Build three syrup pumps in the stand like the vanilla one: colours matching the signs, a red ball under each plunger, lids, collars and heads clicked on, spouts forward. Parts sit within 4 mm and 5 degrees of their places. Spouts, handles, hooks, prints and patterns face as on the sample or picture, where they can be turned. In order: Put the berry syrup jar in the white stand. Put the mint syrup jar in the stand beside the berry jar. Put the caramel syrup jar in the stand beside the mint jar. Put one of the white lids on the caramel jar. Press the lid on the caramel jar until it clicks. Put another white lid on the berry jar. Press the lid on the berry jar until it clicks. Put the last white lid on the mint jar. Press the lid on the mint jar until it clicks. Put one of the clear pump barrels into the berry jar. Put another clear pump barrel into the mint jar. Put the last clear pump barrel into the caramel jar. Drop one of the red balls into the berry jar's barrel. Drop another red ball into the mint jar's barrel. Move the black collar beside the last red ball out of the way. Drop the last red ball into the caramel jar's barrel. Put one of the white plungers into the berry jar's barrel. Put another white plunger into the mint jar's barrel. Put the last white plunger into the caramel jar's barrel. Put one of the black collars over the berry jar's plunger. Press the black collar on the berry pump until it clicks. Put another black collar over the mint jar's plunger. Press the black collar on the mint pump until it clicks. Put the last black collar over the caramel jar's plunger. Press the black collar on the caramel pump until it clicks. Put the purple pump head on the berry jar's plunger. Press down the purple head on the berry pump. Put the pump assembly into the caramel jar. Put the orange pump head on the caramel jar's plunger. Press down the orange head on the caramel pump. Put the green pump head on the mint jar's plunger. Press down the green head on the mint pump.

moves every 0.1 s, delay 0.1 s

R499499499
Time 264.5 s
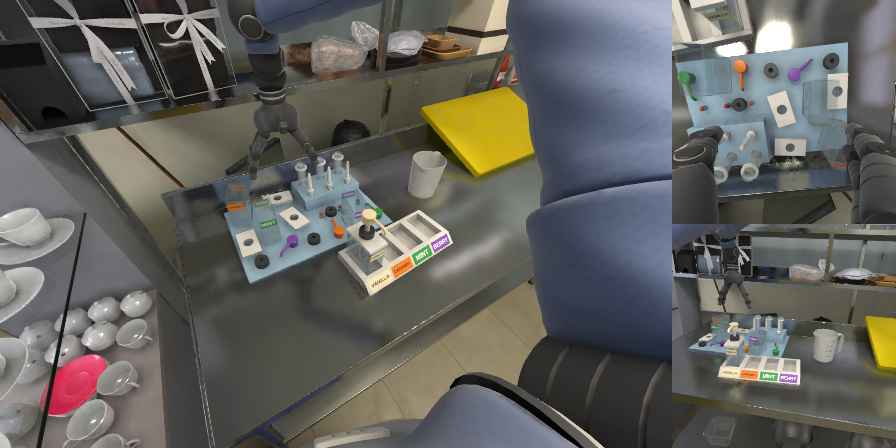C545 R460600416500600500406500466153t500408677i515590678m485590678e560483379 E481544

hold
hold
R500499498e499500503
Re499498504
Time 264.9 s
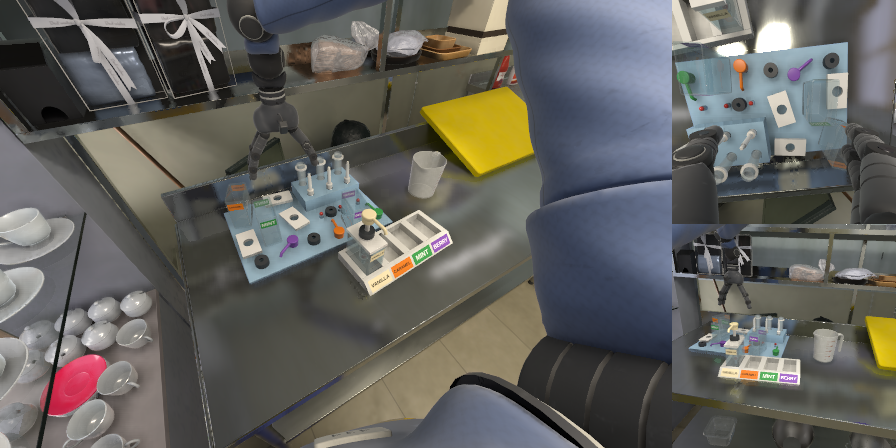C545 R460600416500600500406500466153t500408677i515590678m485590678e560483379 E481544

Re499497505
Re498498505
Re498496506
Re498496507
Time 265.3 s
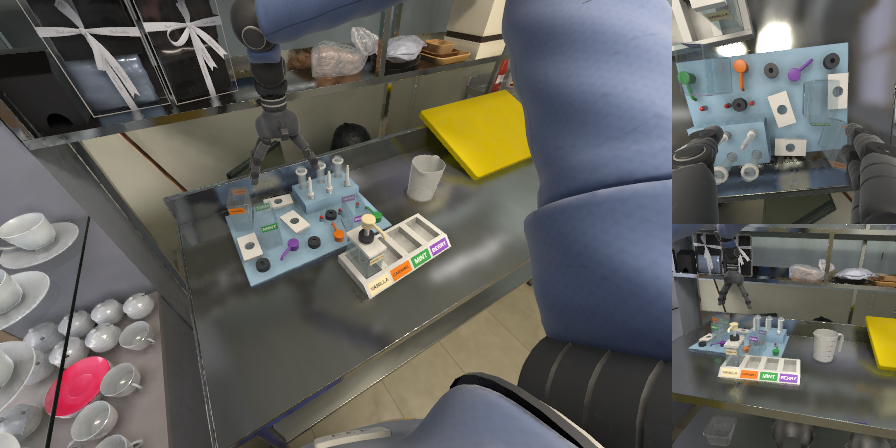C545 R460605416500600500406500466153t500408677i515590678m485590678e560485380 E481544

Re498495507
Re498494507
R499499499e497493507
Re497493507
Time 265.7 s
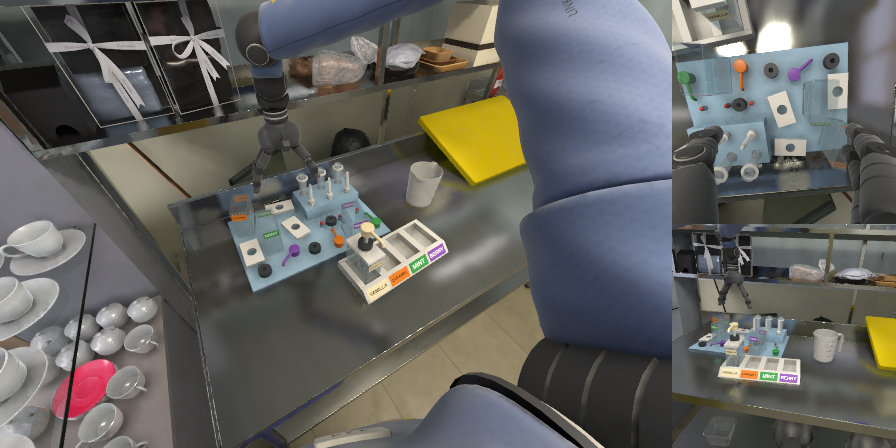C545 R460612416500600500406500466153t500408677i515590678m485590678e559490382 E481544

Re497494507
Re498494507
Re498494507
Re498494507
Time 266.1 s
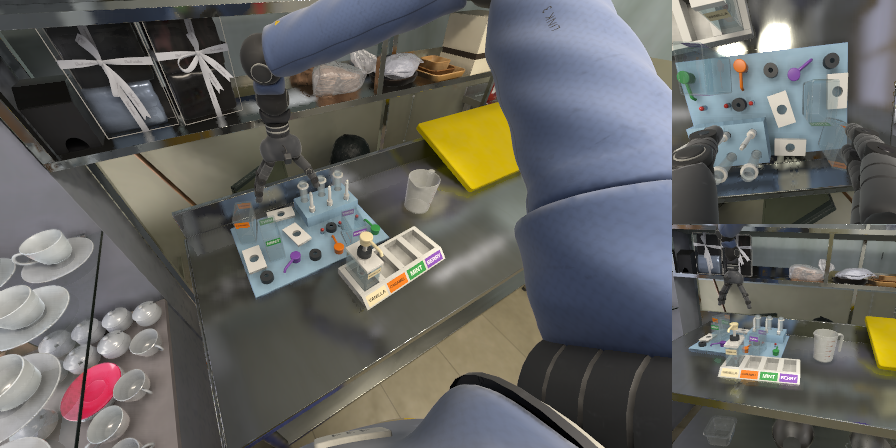C545 R460621416500600499406500466153t500408677i515590678m485590678e558495384 E481544

Re497493507
Re497493507
Re497493507
Re497493506
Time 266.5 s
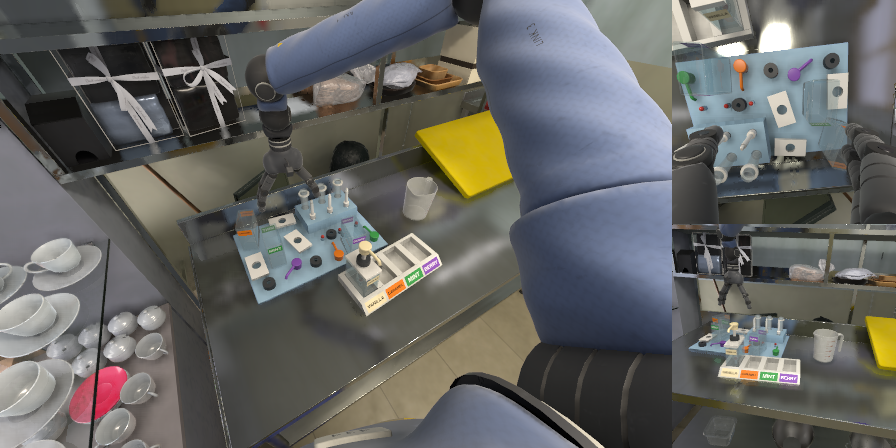C545 R460631416500600499406500466153t500408677i515590678m485590678e557500387 E481544

Re496494506
Re497494505
Re497495505
R500498498e498497504
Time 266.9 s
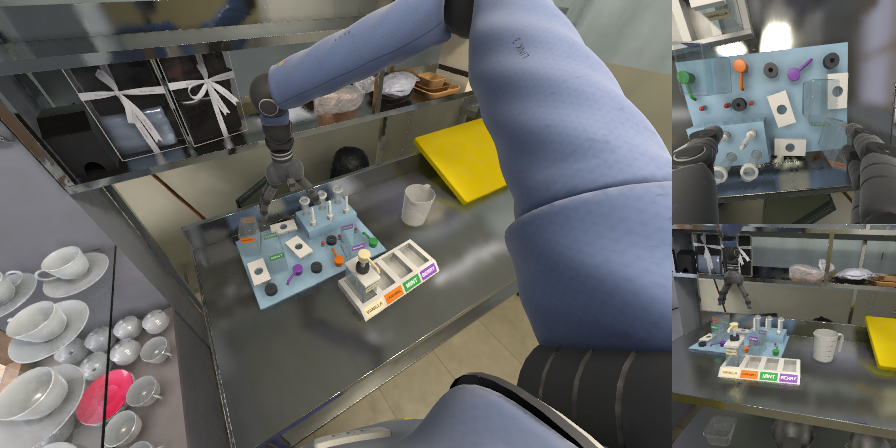C545 R460639415500600499406500466153t500408677i515590678m485590678e555505389 E481544

Re498498503
Re498499503
hold
hold
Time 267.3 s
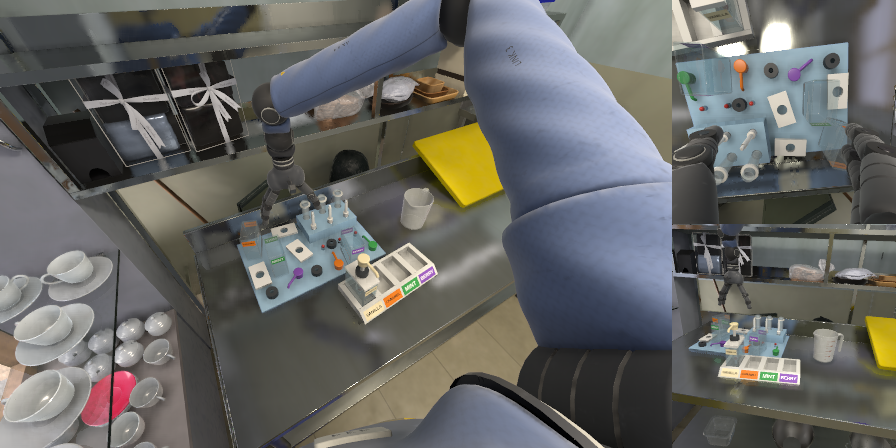C545 R460644415500600500406500466153t500408677i515590678m485590678e555508390 E481544

hold
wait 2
E499501
E494512
E486529
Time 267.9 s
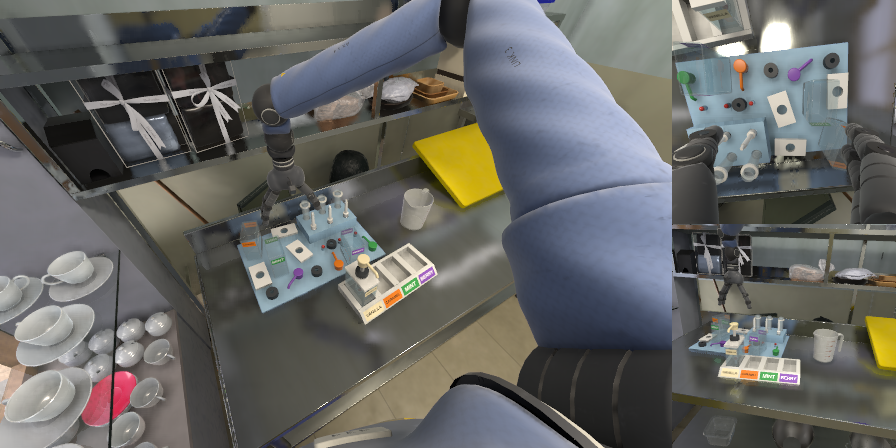C545 R460644415500600500406500466153t500408677i515590678m485590678e555508390 E481544

E482539
E485533
hold
hold
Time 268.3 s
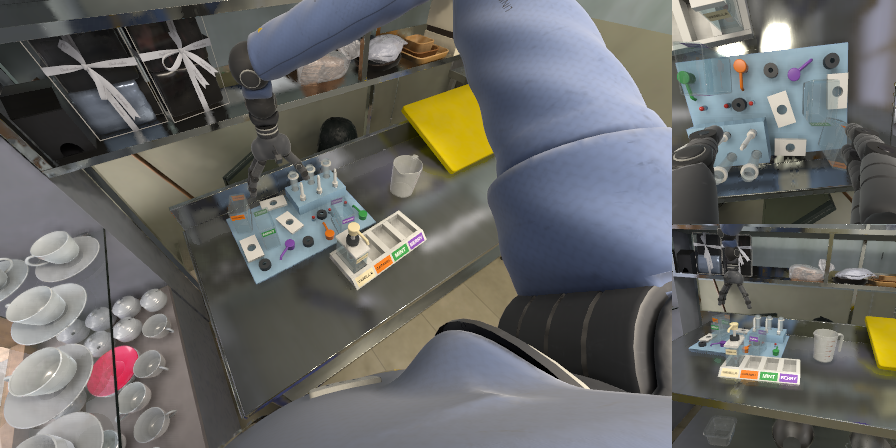C552 R450642414500600500408500460153t500408677i515590678m485590678e545506394 E477552

hold
hold
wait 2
R506499498t500503500i500497500m500497500
R514499498500498500500t500512500i500489500m500489500
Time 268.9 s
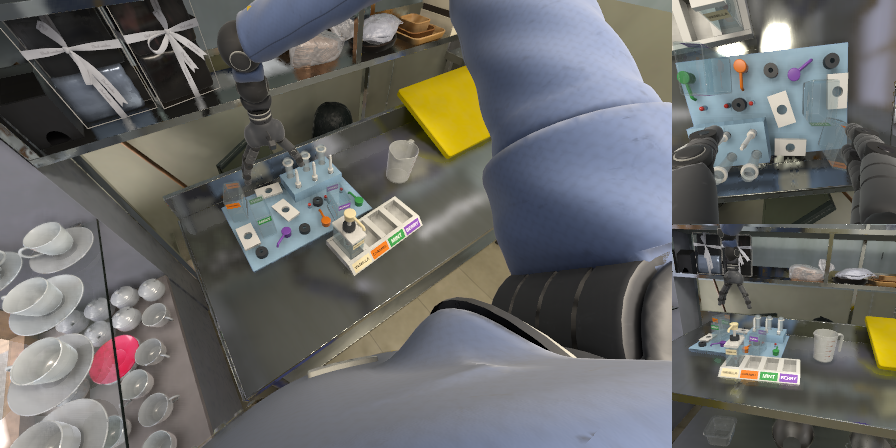C554 R447642414500600500409500459153t500408677i515590678m485590678e543505395 E476553

R521500498500491500500i500488500m500488500
R524500498500485500500t500510499i500489499m500489499e522504502
R523500498501481500500t500503501i500499500m500499500e525511504
R521500498501480500500t500511503i500491502m500491502e522507502
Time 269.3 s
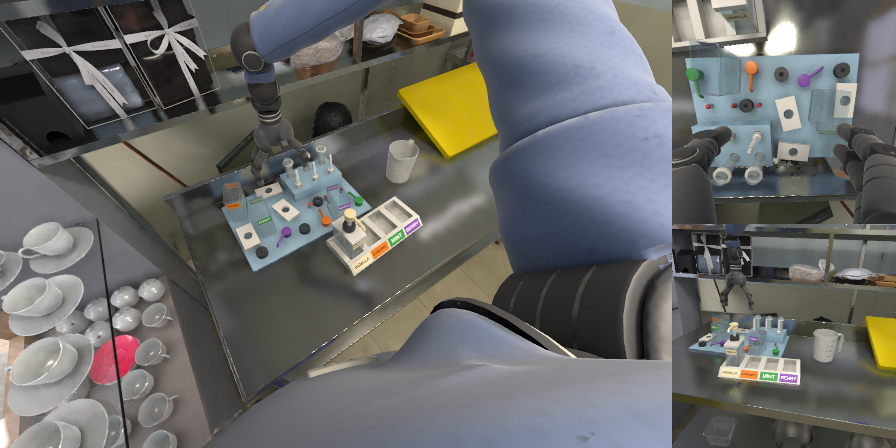C554 R455643414500600500414500449135t500420677i515577678m485577678e551505396 E476553

R520501498500480500500t500499500i500498500m500498500
R520500498500481499500t500500498
R519500498500481499500t500498498i500501499m500501499e521508501
R520499498500481500500t500515501i500490501m500490501e524514502
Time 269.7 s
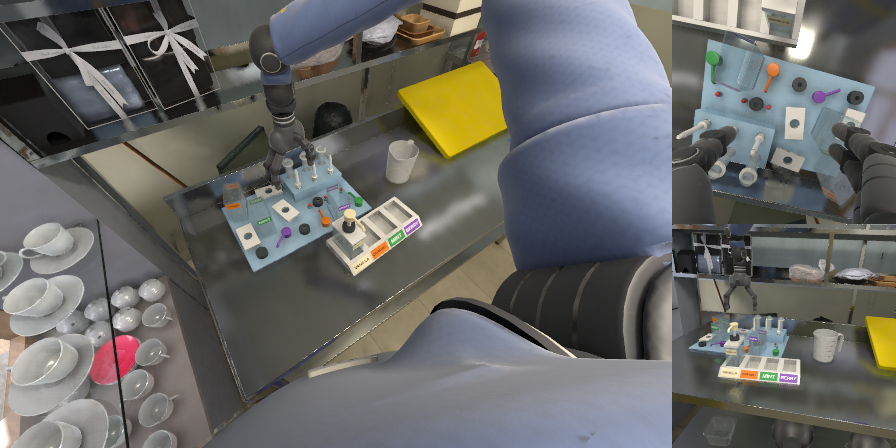C554 R464644414500600500432500427127t500424678i515573679m485573679e559506396 E476553

R521501498500481500500t500501500i500501500m500501500
R520500499500481500500
R519500498500480499500
R519500497500480499500
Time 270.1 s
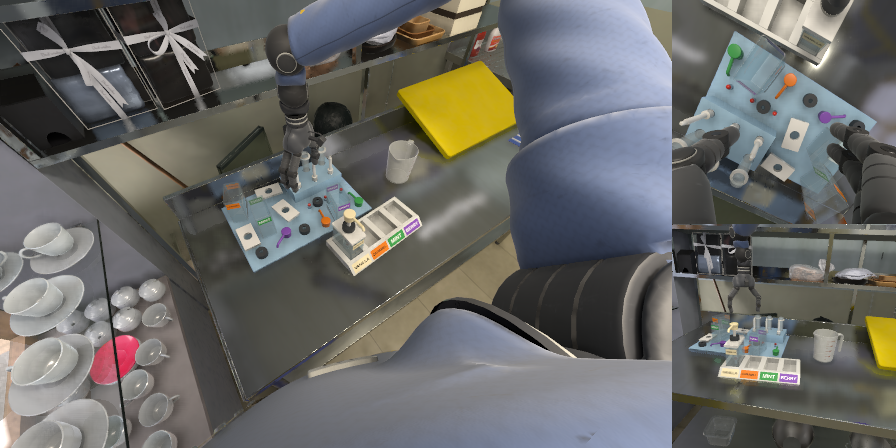C554 R472644414500600500455500411122t500427677i515572679m485572679e568509395 E476553

R519500497500481500500e522510499
R520501498500481500500e525515500
R522502499500481500500
R520502499501481500500
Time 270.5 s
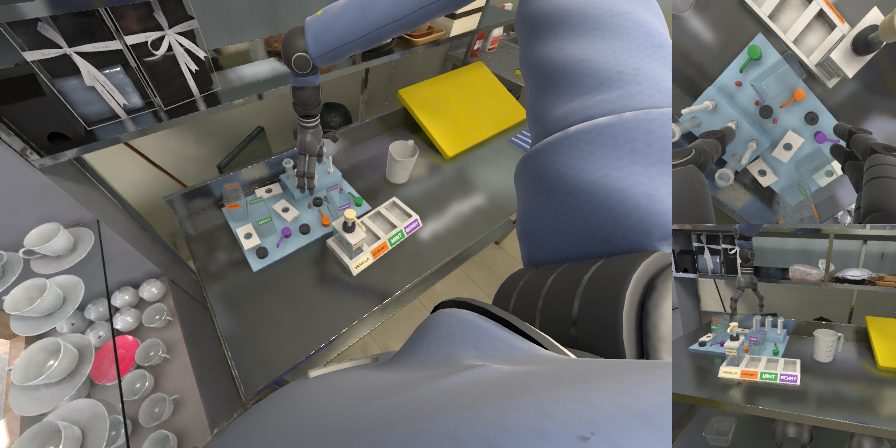C554 R481645414500600500482500402127t500425677i515574679m485574679e577511395 E476553

R519503498501481500500e517506497
R519503497500481499500e523514498
R519504497500481499500e523515498
R519506498500481500500
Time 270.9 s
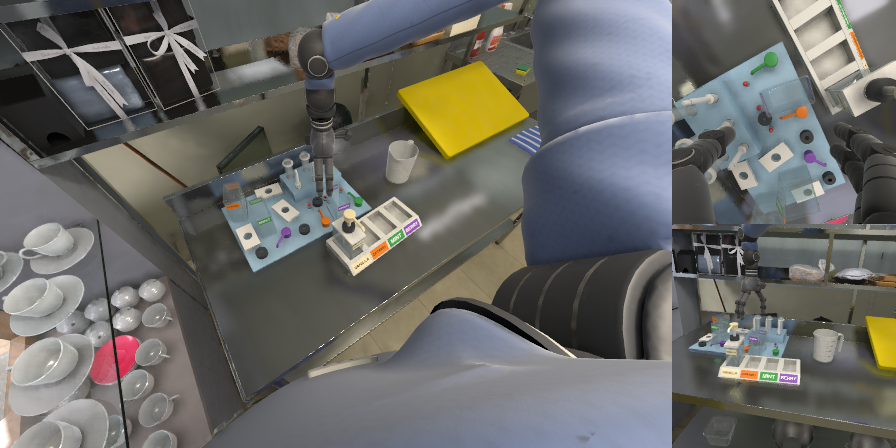C554 R489647413500600500510500401127t500425677i515574679m485574679e585513393 E476553

R518509499500480500500
R517512498500481500500
R513518498500487500500e514523501
R510523498500493499500e513530503
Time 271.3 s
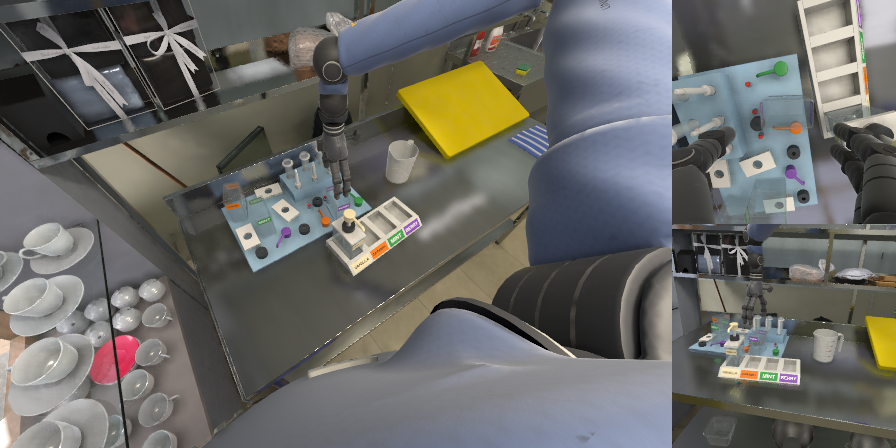C554 R497651413500600500538500407127t500425677i515574679m485574679e592516392 E476553

R506521499500497499500e507523503
R502514499501499500500
R499505499
R499501498
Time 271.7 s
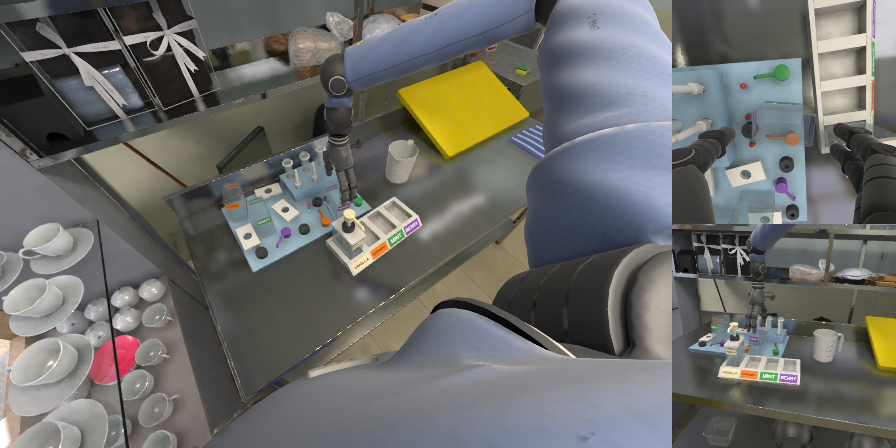C554 R499659413500600500544500410127t500425677i515574679m485574679e595525393 E476553

hold
hold
hold
hold
hold
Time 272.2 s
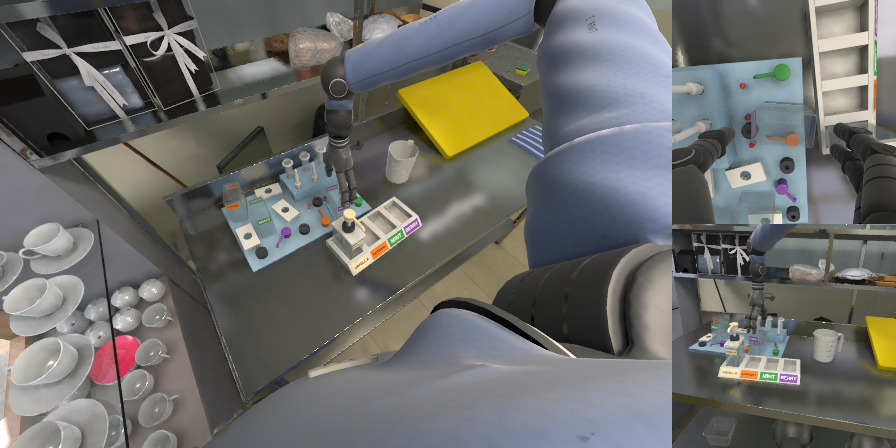C554 R500660413500600500544500410127t500425677i515574679m485574679e595525393 E476553

hold
R499498498
R499497497
R499497497
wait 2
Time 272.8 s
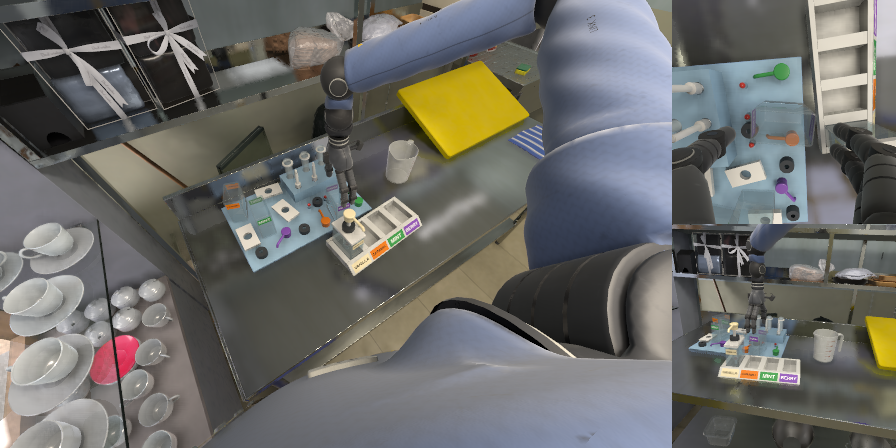C554 R499660413500600500544500410127t500425677i515574679m485574679e595525393 E476553

R499506499t500505500i500496500m500496500
R499514499
R499522499
R499523499t500502500i500496500m500496500
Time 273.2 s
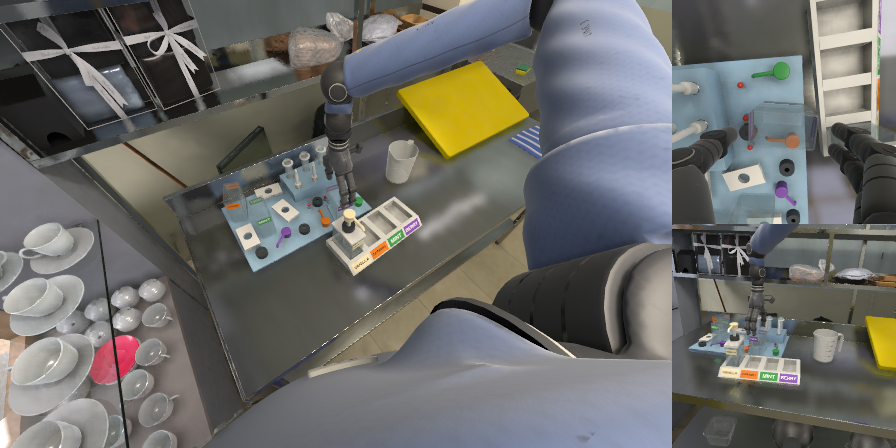C554 R499664413500600500544500410120t500429677i515571679m485571679e594527394 E476553

R500520498
R500513498t500502500i500496500m500496500e497507502
R499507498t500502500i500496500m500496500
R499502499500501500500t500503500i500496500m500496500
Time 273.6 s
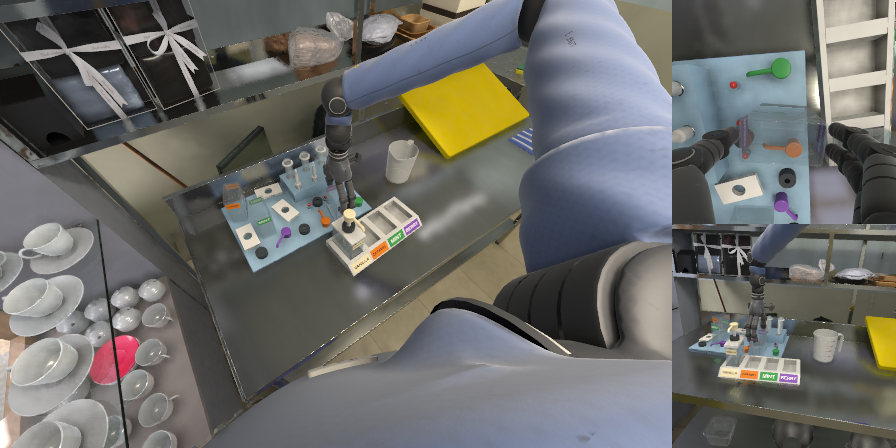C554 R499672413500600500544500410115t500430677i515567678m485567678e592531395 E476553

R500501499t500503500i500496500m500496500
Rt500503500i500496500m500496500
Rt500503500i500496500m500496500
Rt500503500i500496500m500496500
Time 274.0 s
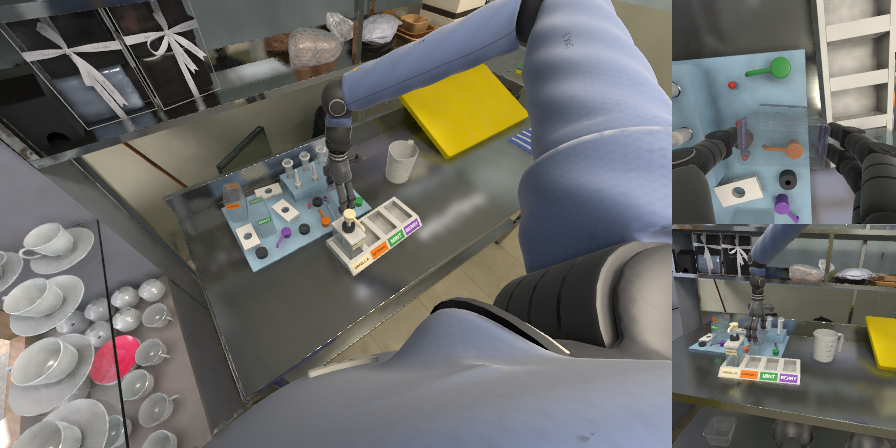C554 R499673413500600500543500410107t500434677i515563678m485563678e592532395 E476553

Rt500503500i500496500m500496500
Rt500504500i500496500m500496500
Rt500504500i500496500m500496500
Rt500499500i500501500m500501500
Rt500503500i500498500m500498500
Rt500508500i500495500m500494500
Rt500511500i500492500m500492500
Ri500492500m500492500
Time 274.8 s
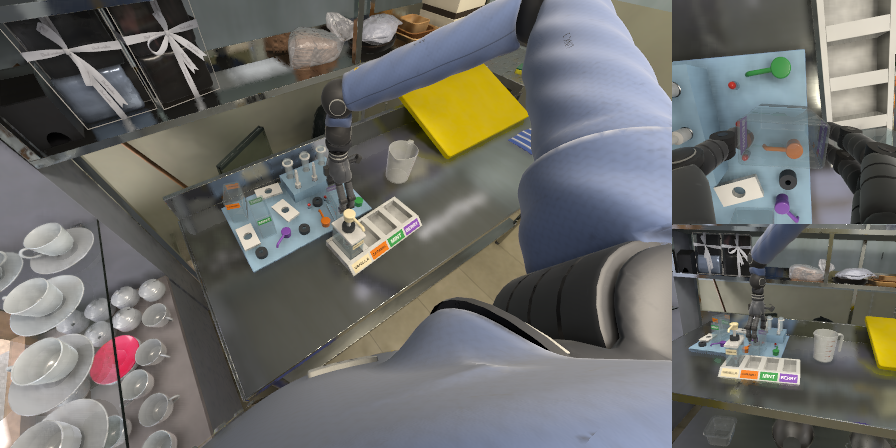C554 R499673413500600500543500410099t500438676i515559678m485559678e592532395 E476553

Rt500511500i500490500m500490500
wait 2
R499496498t500513500i500490500m500490500
R500493498t500515500i500488500m500488500
R501485499t500516500
R505477499
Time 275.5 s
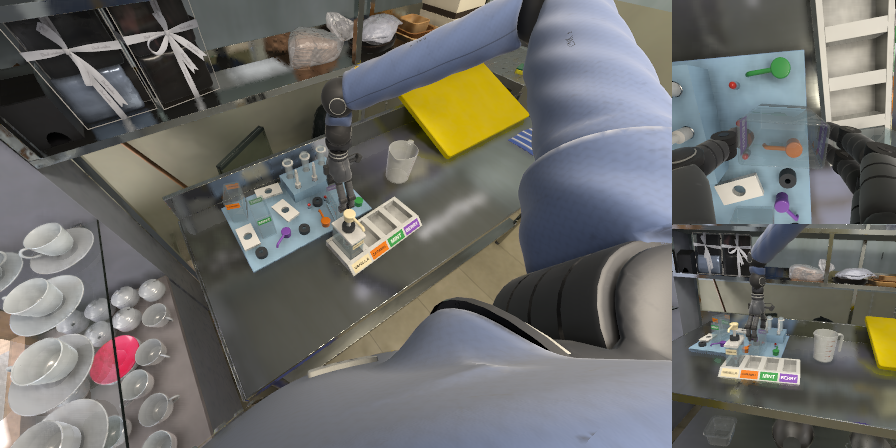C554 R500671413500600500543500410097t500438676i515558678m485558678e592531395 E476553

R515471498500499500500
R527470497500498500500
R540474497500496500500e541488481
R546478497500494500500e544491478
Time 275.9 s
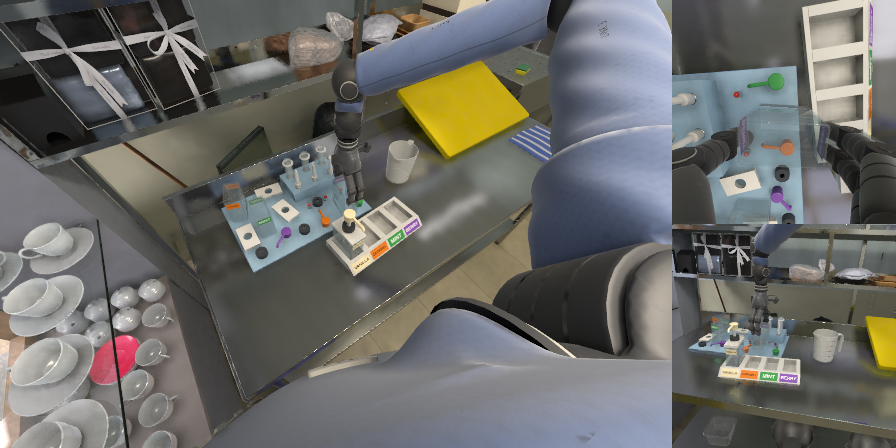C554 R508660413499600500545501411097t500438677i515558678m485558678e601527391 E476553

R550482497500494499500e546495476
R550485496500494499500e547500474
R551487497500493499500e547502472
R551488497500493499500e545505471
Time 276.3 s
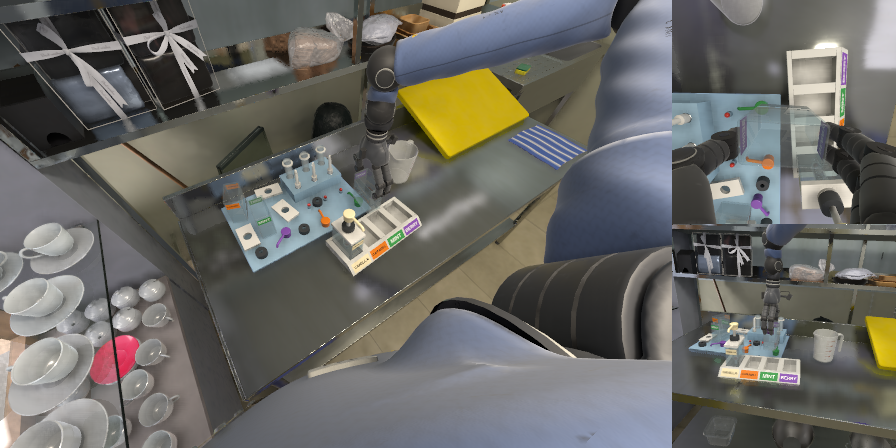C554 R528654412499600501553501415097t500438677i515558678m485558678e620524381 E476553

R551492497500494499500e543508470
R549496497500495499500e539510471
R540503497500495499500
R530509498500496499500
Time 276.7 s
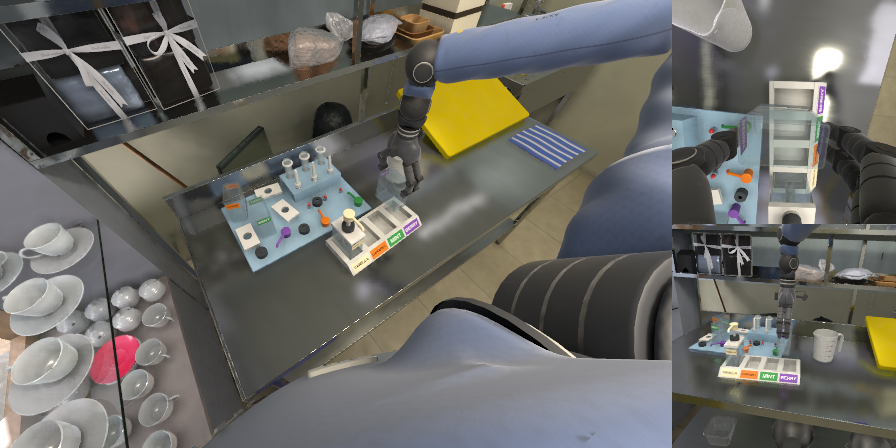C554 R549652412499600501560501420097t500438677i515558678m485558678e638527369 E476553

R518517498e512516492
R509520499e507519497
R503516499e503516500
R501510499
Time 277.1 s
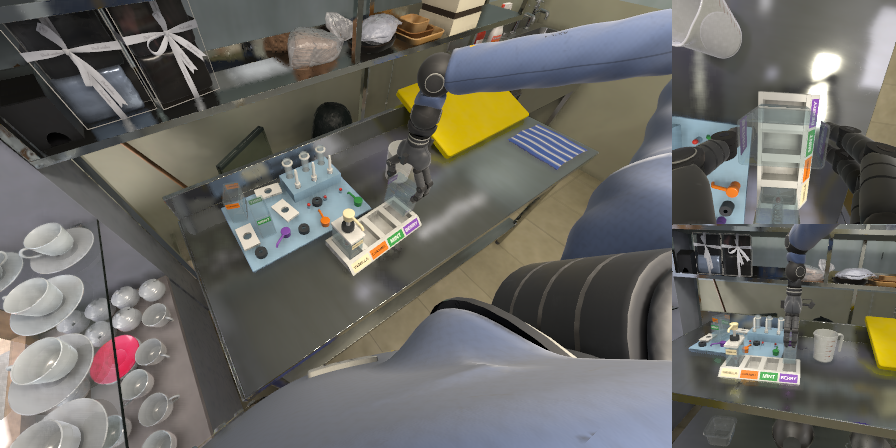C554 R556659412500600500562500422097t500438677i515558678m485558678e644532364 E476553

R499503499
R499500498
hold
hold
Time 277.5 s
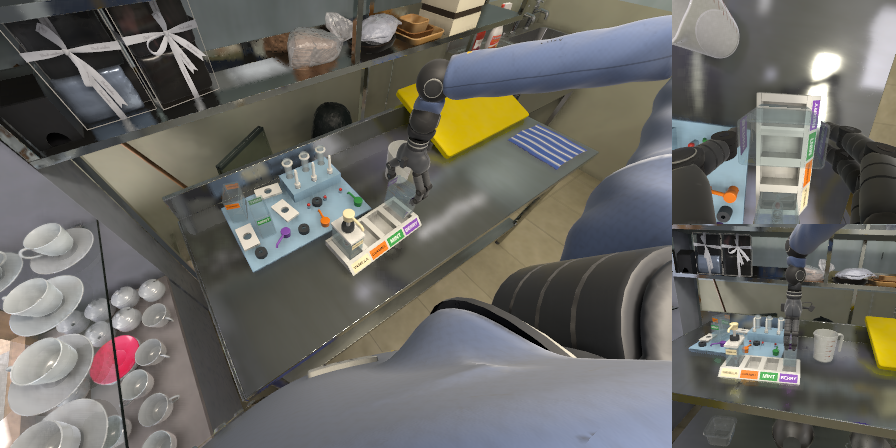C554 R556661412500600500562500422097t500438677i515558678m485558678e644534365 E476553

hold
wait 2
R499502498t500516500i500487500m500487500
R500506499i500487499m500487499
R500509499
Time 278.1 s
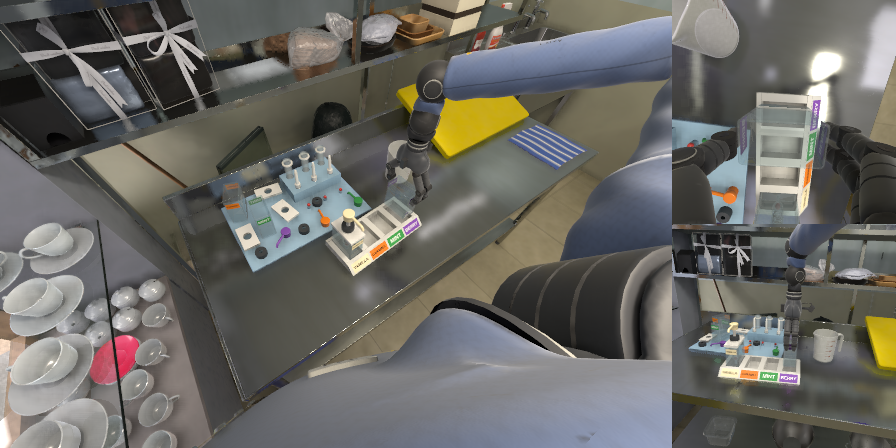C554 R556662412500600500562500422097t500438677i515558678m485558678e644535365 E476553

R500509499e500510501
R500509499e502513500
R500509499e502514500
R500509499e500508501
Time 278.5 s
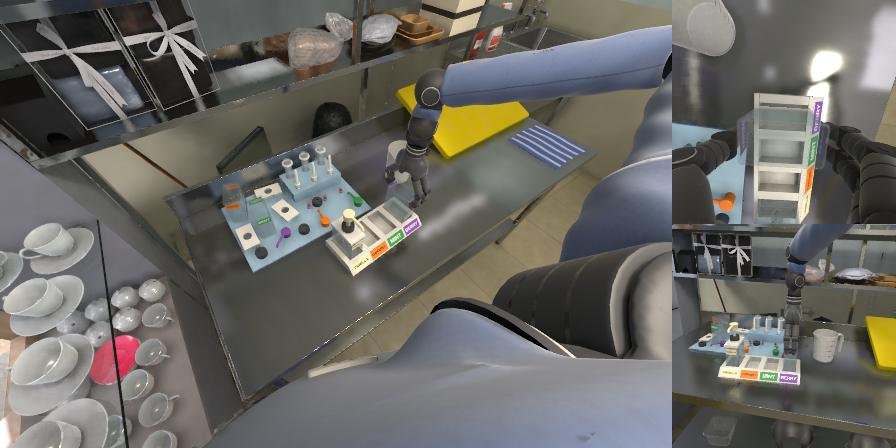C554 R556667412500600500562500422097t500438677i515557678m485557678e644538365 E476553

R499509498e498506502
R499509499
R499509499
R500507499
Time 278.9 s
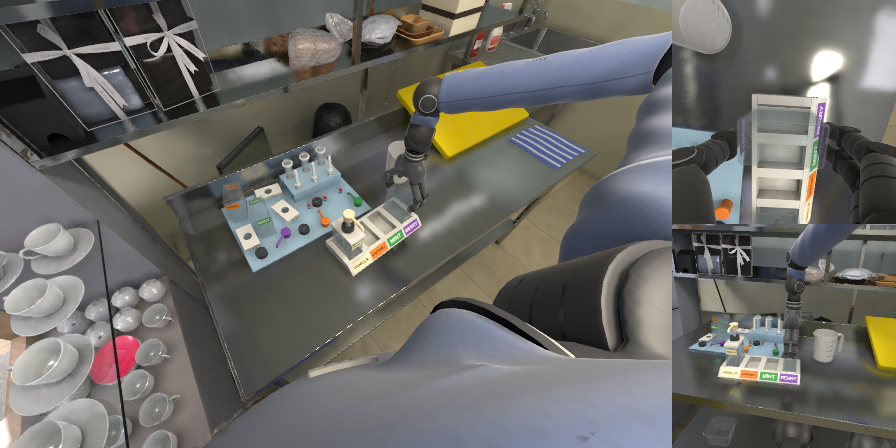C554 R556672412500600500562500422097t500438677i515557678m485557678e644541366 E476553

R499505498
hold
hold
R500500499
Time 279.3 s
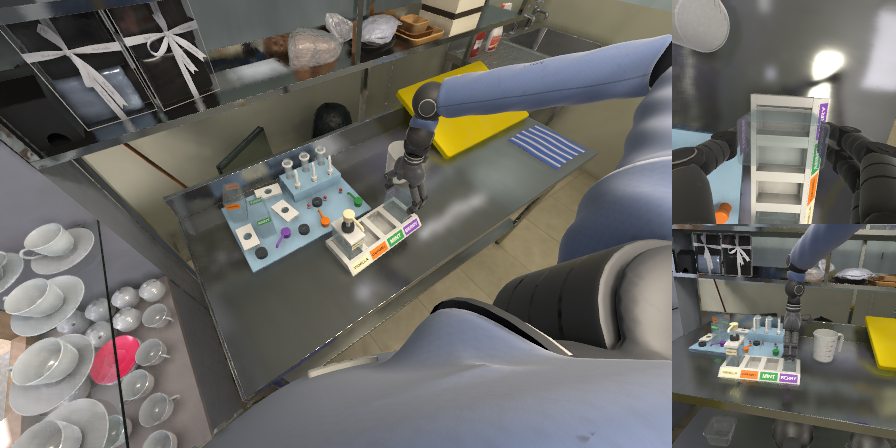C554 R556674412500600501562500422097t500438677i515557678m485557678e643542367 E476553

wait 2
R500499498t500513500i500491500m500491500
Rt500504500i500497500m500497500
R500498498t500499500i500501500m500501500
R499496499t500498500i500502500m500502500
R499490499t500497500i500503500m500503500
R499482499t500496500i500504500m500504500
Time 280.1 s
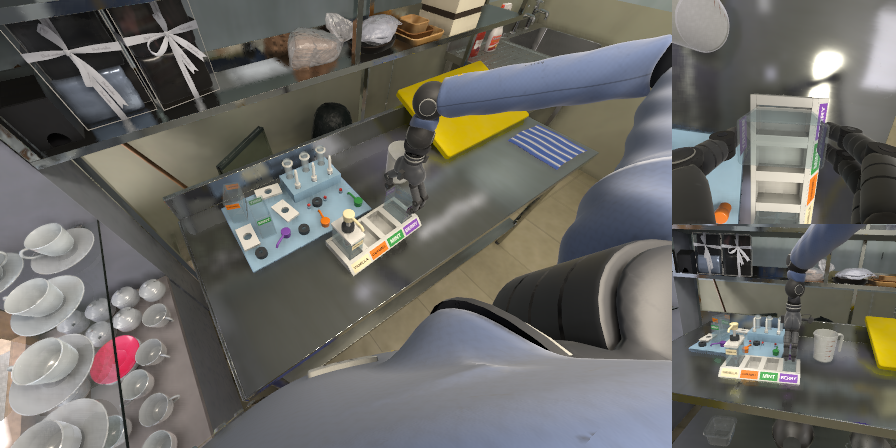C554 R556674412500600500562500422101t500436676i515559678m485559678e643542366 E476553

R498469498t500489500i500512500m500512500
R496459497t500489500i500514500m500514500e505488494
R490455497t500493500e500485498
R482458497m500505500e494485504
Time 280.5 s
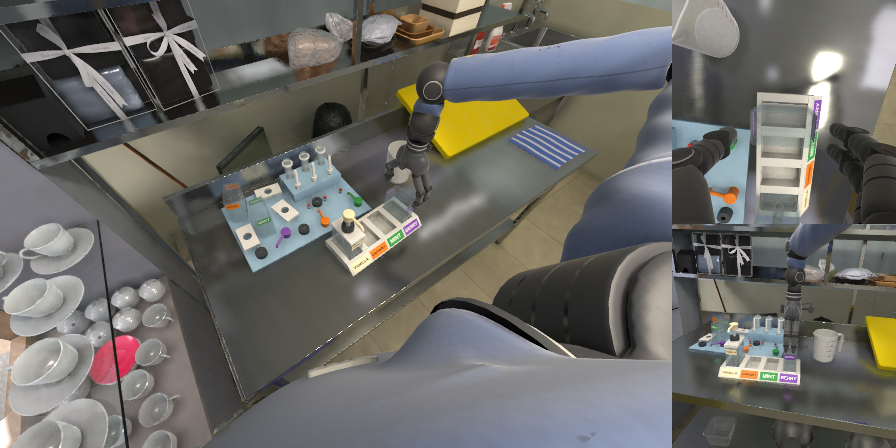C554 R555660412500600501562501422124t500425677i515571678m485571678e645538364 E476553

R473463496499501500500e485484511
R466469495
R457474494500501500500
R451480493500502500500
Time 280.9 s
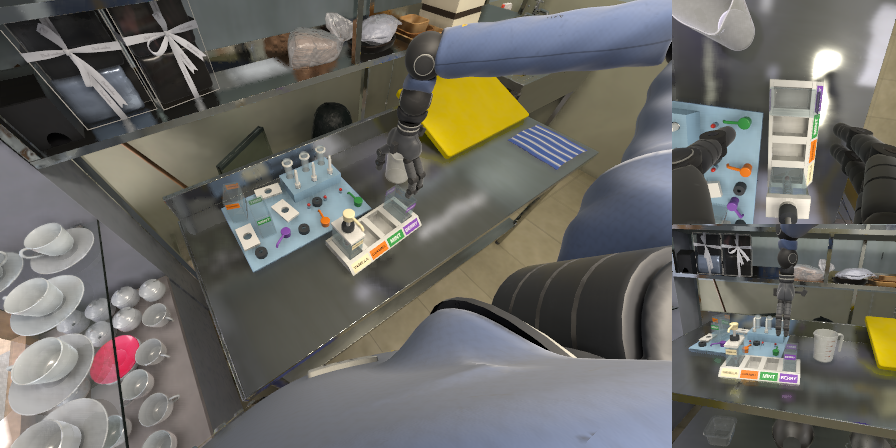C554 R544646411500600500561501421127t500425677i515574678m485574678e640531368 E476553

R446486492
R444491492500502500500e456487528
R443495492500503500500e452489528
R442496492500503500500e453491526
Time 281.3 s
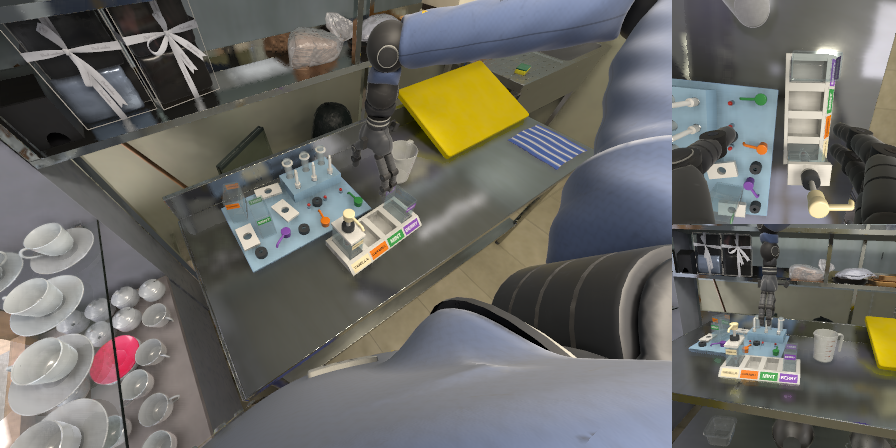C554 R522641408500600501559500419127t500425677i515574678m485574678e624525379 E476553

R443498492500502501500e450494524
R443498492500502501500e448483520
R443498492500503501500e446482518
R443497492e447489516
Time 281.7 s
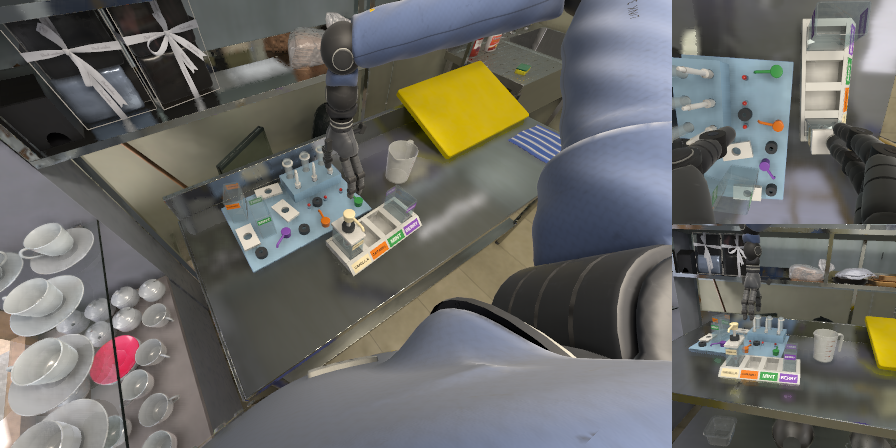C554 R498641405501600501556500417127t500425677i515574678m485574678e602519389 E476553

R443497492500502501500e449498515
R444498492500503501500e449500513
R444498492
R443498492500502500500
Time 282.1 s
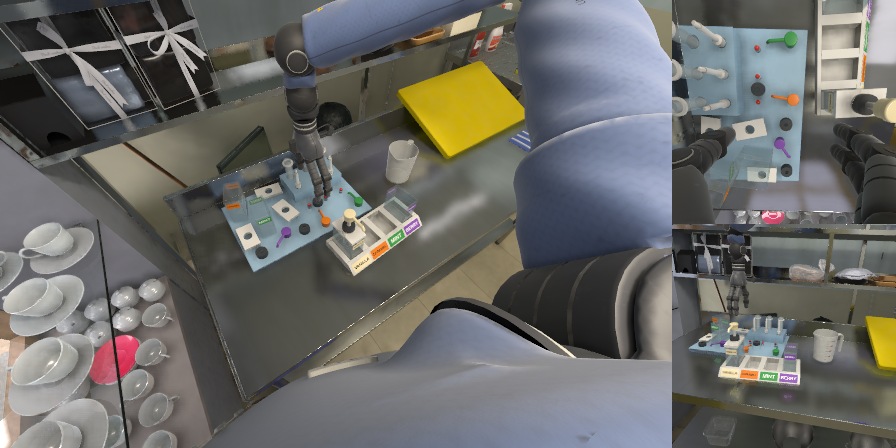C554 R475641402500600500552500415127t500425677i515574678m485574678e579516396 E476553

R443499492500502500500
R442501491500503501500
R444506492500503501500e448508504
R447510493501502501500e448509502
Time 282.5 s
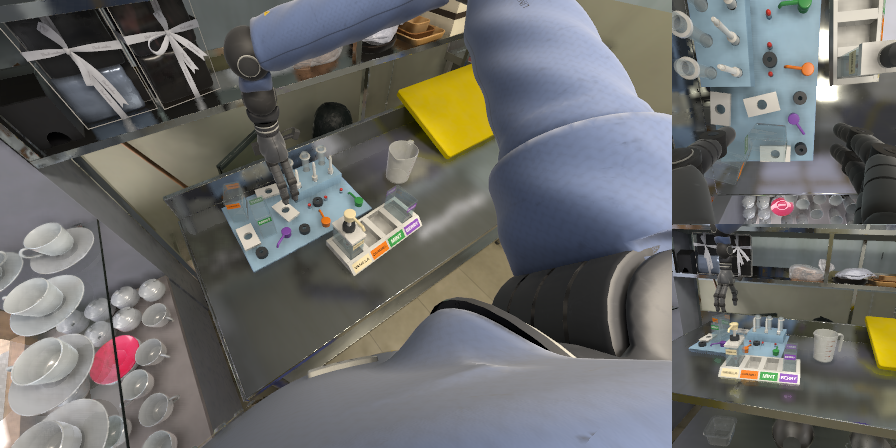C554 R452641399500600500549499413127t500425677i515574678m485574678e556517399 E476553

R454517493501502501500e456515502
R463522494e464521502
R476527496e474522502
R488529497e484521502
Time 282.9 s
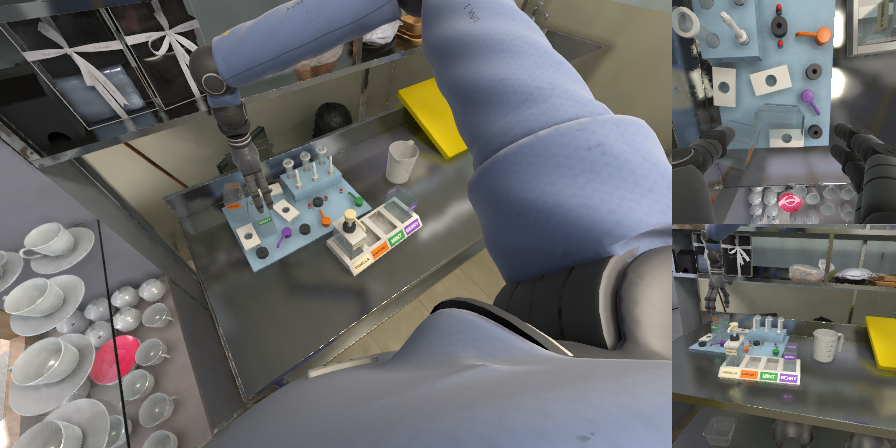C554 R434650397500600500547500412127t500425677i515574678m485574678e537522399 E476553

R496524498
R498514499
R499506499
hold
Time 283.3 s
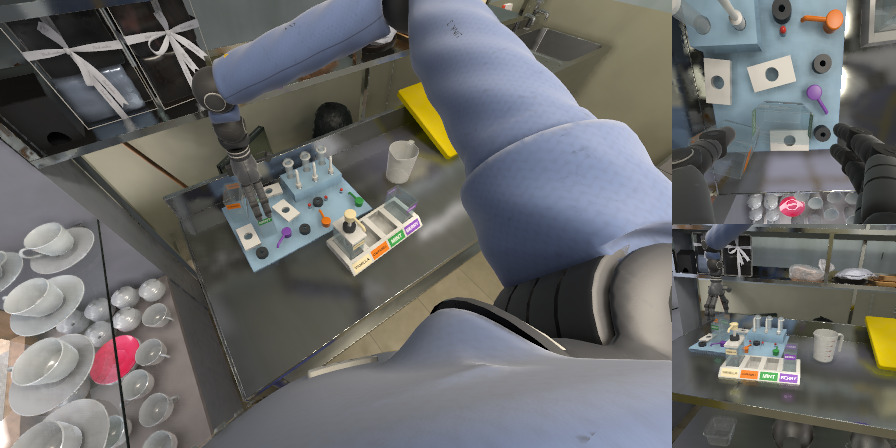C554 R432659397500600500547500412127t500425677i515574678m485574678e532528400 E476553

hold
hold
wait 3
R499507499t500508500i500495500m500495500
R499516500
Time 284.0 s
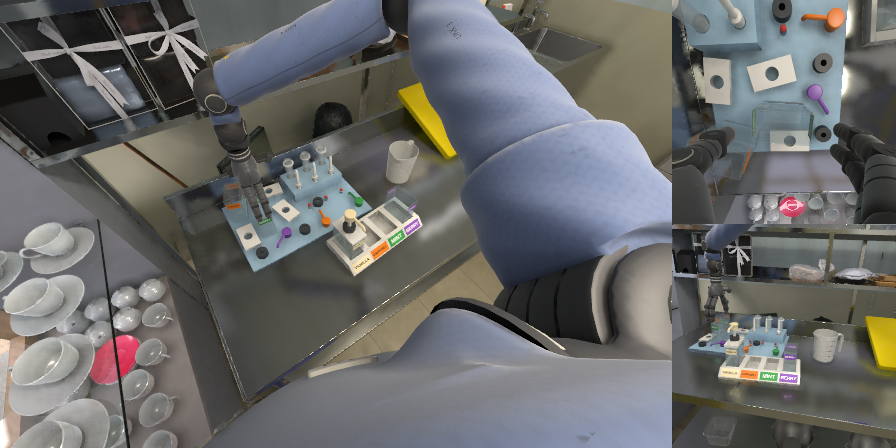C554 R432659397500600500547500412127t500425677i515574678m485574678e532529400 E476553

R499524500t500506500i500495500m500495500
R499526501t500501500i500495500m500495500
R500523499i500495500m500495500
R500516499i500495500m500495500
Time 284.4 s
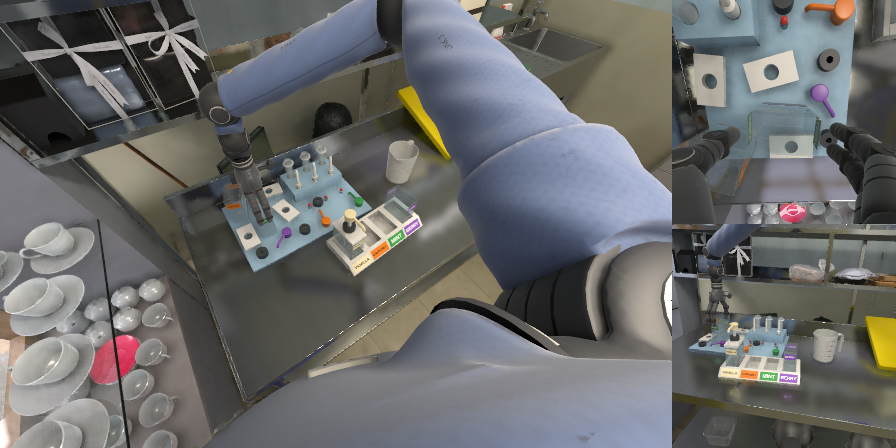C554 R432668397500600500547500412115t500432677i515569678m485569678e530535401 E476553

R500508498t500502500i500495500m500495500
R499503498t500503500i500495500m500495500
R499500499t500504500i500495500m500495500
Rt500504500i500495500m500495500
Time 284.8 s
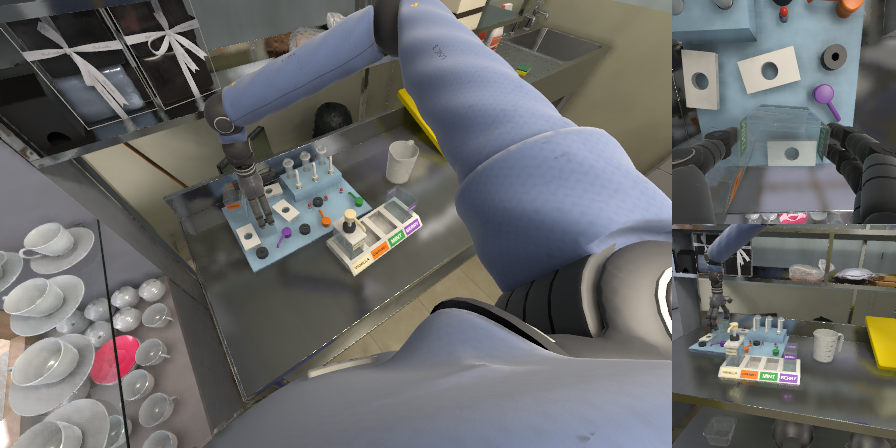C554 R432673397500600500547500412107t500433677i515563678m485563678e530538401 E476553

Rt500504500i500495500m500495500
Rt500504500i500495500m500495500
Rt500499500i500499500m500499500
Rt500504500i500497500m500497500
Rt500508500i500494500m500494500
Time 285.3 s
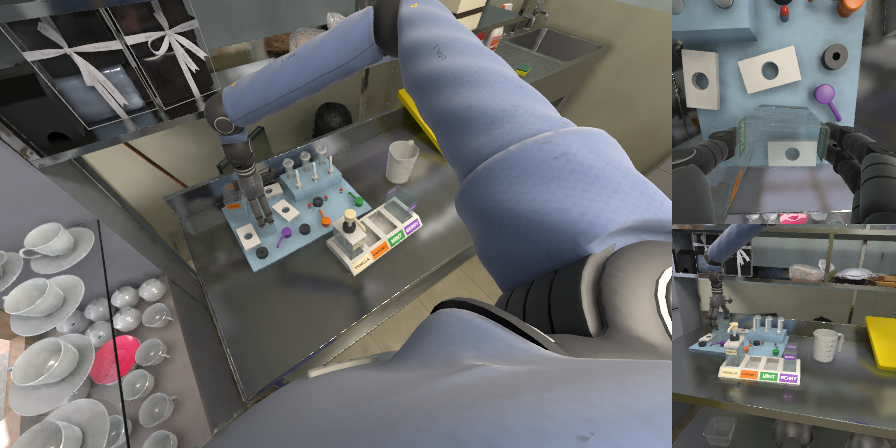C554 R432673397500600500547501412099t500437676i515558678m485558678e530538401 E476553

Rt500511500i500492500m500492500
Rt500512500i500491500m500491500
R500496498t500513500i500489500m500489500
R500492498t500514500
R500482498t500516500i500486500m500486500
R500472499e501481498
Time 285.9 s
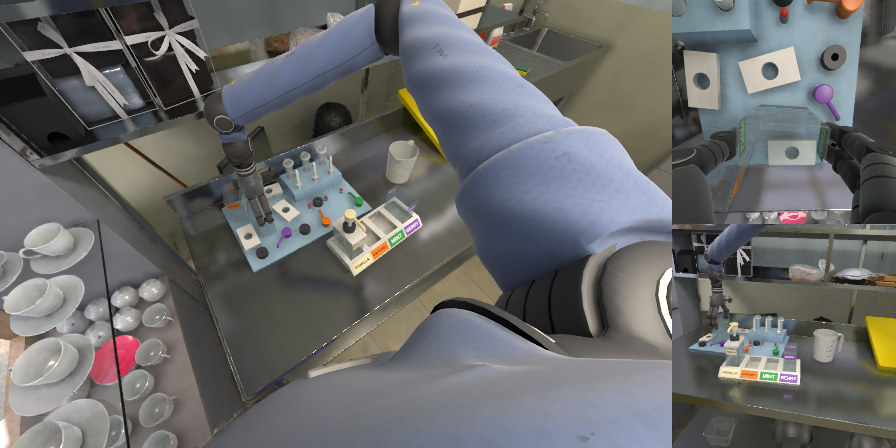C554 R432672397499600500547501412097t500438676i515557678m485557678e530538401 E476553

R503459498e507475498
R507450498500500499500e511470497
R512448498
R516452498
